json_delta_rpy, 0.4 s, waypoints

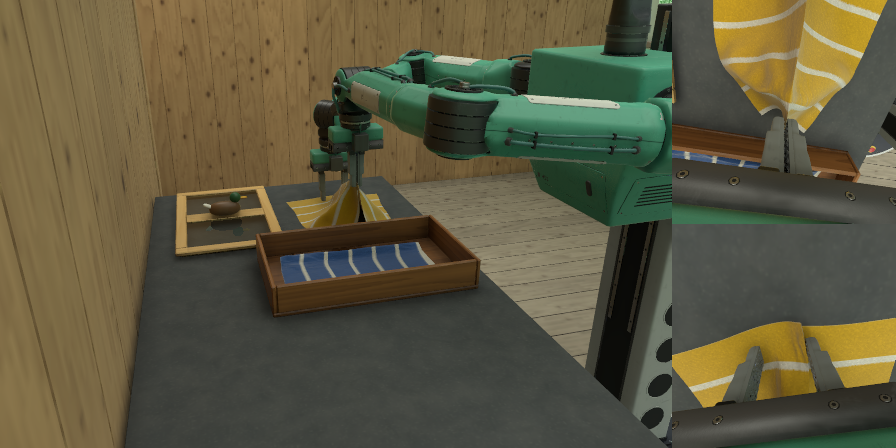R 514 -426 14, 0 0 -100, -100 3 0, 45. L 517 -214 121, 0 1 -100, -100 1 0, 2. Base. Camera 861 939 522, -23 -89 -39, -97 26 -2

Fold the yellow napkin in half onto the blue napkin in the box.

{"right": {"position": {"x": 0.2, "y": -0.3, "z": 0.1}, "rotation": {"roll": 0.2, "pitch": -0.2, "yaw": 0.0}, "grip": 0.22}, "left": {"position": {"x": -0.1, "y": 0.0, "z": 0.0}, "grip": 0.04}, "base": {"forward": 0.0, "left": -0.2, "turn_left": 0.0}}
